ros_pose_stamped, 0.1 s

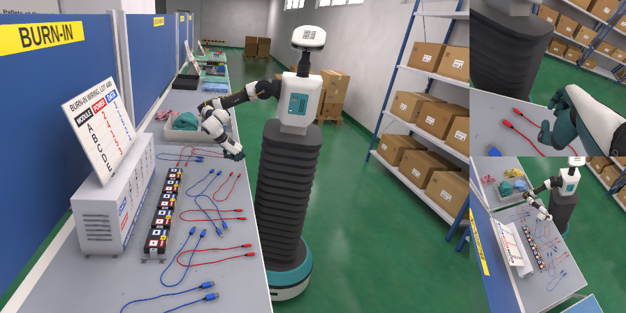R 273 -271 983, -24 0 -97, -2 100 1, 13, tips 17 26 107, 18 65 108, 6 43 74, -10 40 66, -22 40 60. Base. Camera 1501 -65 1619, -88 -15 -44, -20 98 8
pose: {position: {x: 0.2732, y: -0.2713, z: 0.9832}, orientation: {x: 0.012, y: -0.993, z: -0.002, w: 0.121}}
gripper: {position: 0.0131}
thumb: {thumb_x: 0.0172, thumb_y: 0.0262, thumb_z: 0.1070}
index: {index_x: 0.0175, index_y: 0.0654, index_z: 0.1077}
middle: {middle_x: 0.0063, middle_y: 0.0433, middle_z: 0.0745}
ring: {ring_x: -0.0102, ring_y: 0.0401, ring_z: 0.0660}
little: {little_x: -0.0217, little_y: 0.0395, little_z: 0.0597}
base: {forward: 0.0000, left: 0.0000, turn_left: 0.000}

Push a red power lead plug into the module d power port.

pose: {position: {x: 0.2455, y: -0.2842, z: 0.9347}, orientation: {x: -0.010, y: -0.981, z: -0.007, w: 0.194}}
gripper: {position: 0.0060}
thumb: {thumb_x: 0.0172, thumb_y: 0.0322, thumb_z: 0.1040}
index: {index_x: 0.0185, index_y: 0.0584, index_z: 0.1047}
middle: {middle_x: 0.0063, middle_y: 0.0433, middle_z: 0.0725}
ring: {ring_x: -0.0102, ring_y: 0.0401, ring_z: 0.0640}
little: {little_x: -0.0207, little_y: 0.0395, little_z: 0.0587}
